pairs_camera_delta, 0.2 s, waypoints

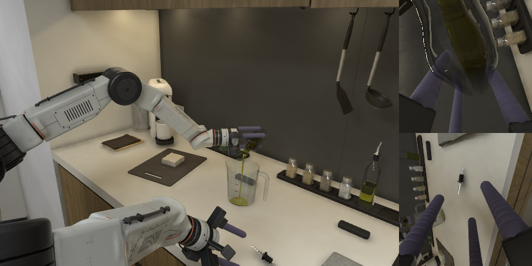R 83 297 792, 66 47 59, 16 68 -72, 76. L 241 14 1237, 100 -2 7, -1 93 38, 67. Camera 657, 0 -94 -35

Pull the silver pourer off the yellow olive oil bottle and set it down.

R: position x=+0 y=+0 z=+0 | L: position x=+0 y=-2 z=-1 rotation rx=+0.6 ry=+0.0 rz=-0.2 grip=-10
